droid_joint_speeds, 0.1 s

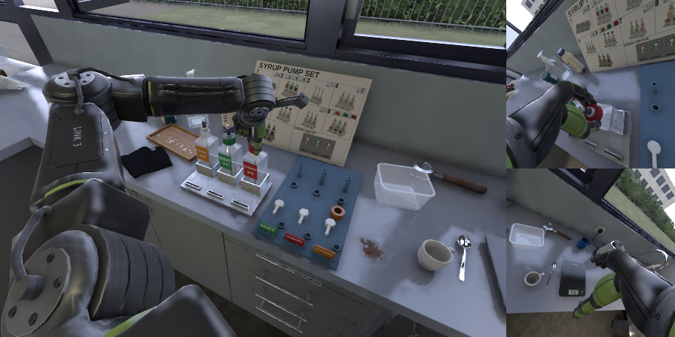R joints 99 23 -62 80 -119 100 -132, 585 -108 372, 0 0 -100, 100 0 0, 96, tips 15 -12 123, 21 106 124, 4 106 125, -13 107 122, -28 104 102. L joints 118 77 -121 107 58 -84 90, 461 483 171, -1 0 -100, -54 -84 0, 28, tips 16 -24 124, 24 -68 126, 6 -67 125, -10 -42 57, -22 -41 51. Torso joints 450. Base. Head 48 41. Camera 80 65 577, 50 56 -66, 74 -67 0

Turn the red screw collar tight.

[0.00, 0.00, 0.00, -0.01, 0.00, 0.00, -0.01, 0.00, 0.000, 0.000, 0.000, 0.000, 0.000, 0.000, 0.000, 0.000, 0.000, 0.000, 0.000, 0.000, 0.000, 0.000, 0.000, -0.03, 0.53, 0.20, -0.08, 0.48, 1.08, -2.30, 0.86, -0.003, 0.012, 0.009, 0.000, 0.000, 0.000, 0.000, 0.000, 0.000, -0.009, -0.007, -0.006, 0.000, 0.000, 0.000, 0.000, 0.000, 0.000, 0.00, 0.00, 0.00]
